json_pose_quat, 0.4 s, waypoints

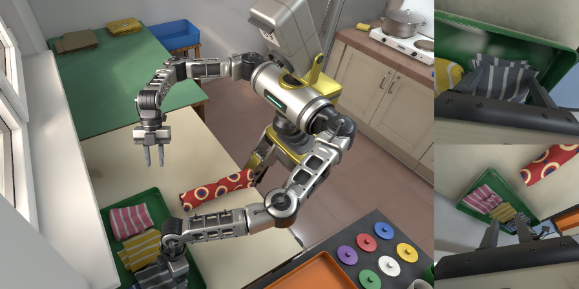R 538 -63 218, 21 37 -90, -87 49 -1, 32. L 626 226 28, 17 13 -98, 1 99 13, 90. Base. Camera 668 553 919, -36 -60 -72, -86 51 0
{"right": {"position": [0.538, -0.063, 0.218], "rotation": [0.190, -0.493, 0.842, 0.108], "gripper": 0.032}, "left": {"position": [0.626, 0.226, 0.028], "rotation": [0.087, 0.010, 0.994, 0.065], "gripper": 0.090}, "base": [0.000, 0.000, 0.000]}

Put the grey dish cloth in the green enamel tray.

{"right": {"position": [0.539, -0.063, 0.218]}, "left": {"position": [0.628, 0.227, 0.027], "rotation": [0.089, 0.010, 0.994, 0.069], "gripper": 0.101}}
